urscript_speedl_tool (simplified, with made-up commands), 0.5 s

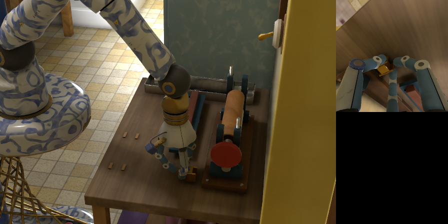R 23 814 988, 5 100 -1, -30 2 95, 23, tips 0 -22 146, 11 6 142, -19 14 147. Base. Camera 840, 0 55 84, 100 0 0

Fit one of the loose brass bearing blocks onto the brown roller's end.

speedl(in_tool([-0.003, -0.001, -0.051, 0.00, 0.00, 0.00]), a=5)
rq_move(241)
set_thumb([0.000, 0.000, 0.000])
set_index([0.000, 0.000, 0.000])
set_middle([-0.001, -0.003, 0.000])
set_base([0.000, 0.000, 0.000])
